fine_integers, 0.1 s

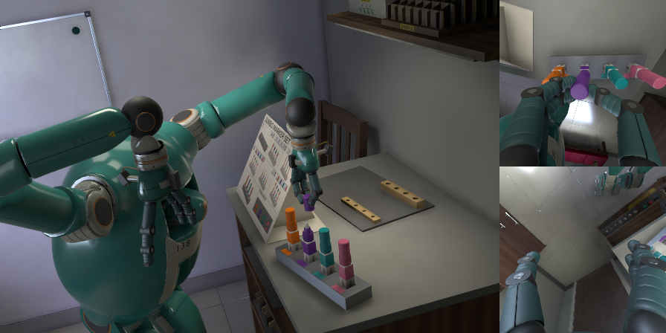R 307 -315 346, 0 0 -100, 0 100 0, 126, tips 0 -75 146, 12 74 147, -12 74 147. L 431 132 206, -2 2 -100, 74 -67 -3, 13, tips 0 14 143, 12 -17 145, -12 -16 145. Base. Camera 861 -1082 832, -40 84 -37, 92 37 -14
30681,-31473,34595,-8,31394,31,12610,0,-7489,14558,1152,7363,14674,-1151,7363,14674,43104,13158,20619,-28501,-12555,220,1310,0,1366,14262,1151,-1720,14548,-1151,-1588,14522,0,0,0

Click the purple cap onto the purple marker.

30683,-31447,34599,-9,31392,37,12610,0,-7487,14560,1151,7360,14675,-1151,7360,14675,42419,11850,20119,-28713,-12055,212,0,0,-2141,11955,1152,1675,12653,-1151,1706,12724,-7,9,1
